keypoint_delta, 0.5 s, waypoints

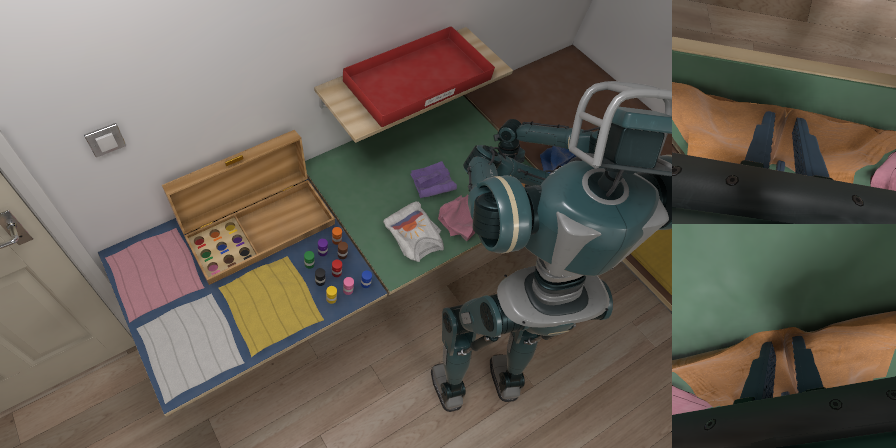R 626 1554 1184, 13 96 -26, 89 0 46, 20. L 669 1553 1094, -16 93 34, -90 0 -44, 21. Base. Camera 1570, 2 84 54, 100 -2 0

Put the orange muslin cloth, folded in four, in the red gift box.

R501503500506500501494500495 L500503500506500502492500495 B500500500
